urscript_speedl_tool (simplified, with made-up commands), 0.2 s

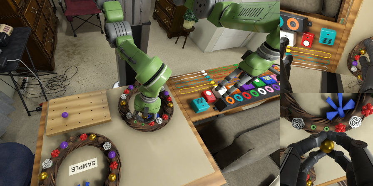R 50 486 232, 0 100 0, 99 0 -16, 0, tips 18 -5 147, 18 7 147, -18 6 147, -18 -7 147. L 407 370 325, 0 100 0, -88 0 -48, 126, tips 18 74 147, 18 -74 147, -18 -74 147, -18 74 147. Base. Camera 627, 5 81 59, 100 -6 0

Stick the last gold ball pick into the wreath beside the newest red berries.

right: speedl(in_tool([0.002, -0.001, 0.023, 0.00, 0.00, 0.00]), a=5)
right: rq_move(255)
right: set_thumb([0.000, 0.000, 0.000])
right: set_index([0.000, 0.000, 0.000])
right: set_middle([0.000, 0.000, 0.000])
right: set_ring([0.000, 0.000, 0.000])
left: speedl(in_tool([0.000, 0.000, 0.000, 0.00, 0.00, 0.00]), a=5)
left: rq_move(0)
left: set_thumb([0.000, 0.000, 0.000])
left: set_index([0.000, 0.000, 0.000])
left: set_middle([0.000, 0.000, 0.000])
left: set_ring([0.000, 0.000, 0.000])
set_base([0.000, 0.000, 0.00])
